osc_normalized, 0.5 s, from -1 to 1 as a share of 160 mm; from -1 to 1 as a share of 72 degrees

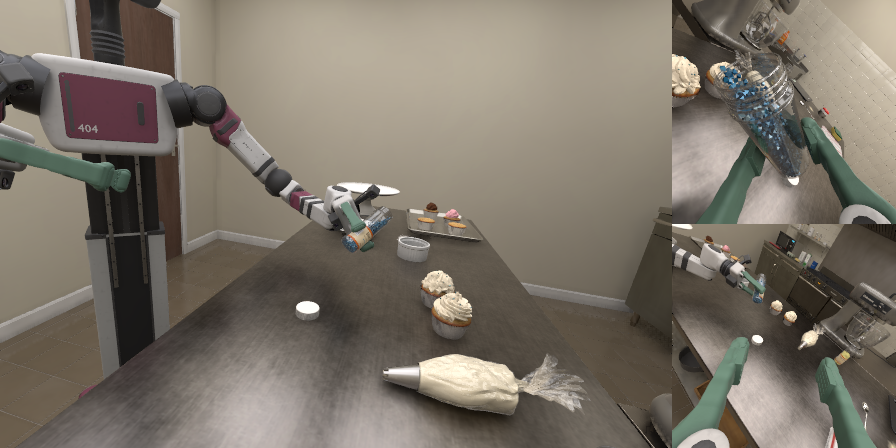R 581 10 246, 20 94 -29, 97 -14 21, 76. L 555 430 127, 95 -28 -16, -2 -53 85, 37. Camera 1045 44 318, -81 53 -27, 52 85 10

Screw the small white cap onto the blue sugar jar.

[0.000, 0.000, 0.000, 0.000, 0.000, 0.000, -0.52, 0.111, -0.725, 0.116, 0.179, -0.187, -0.248, 0.37]
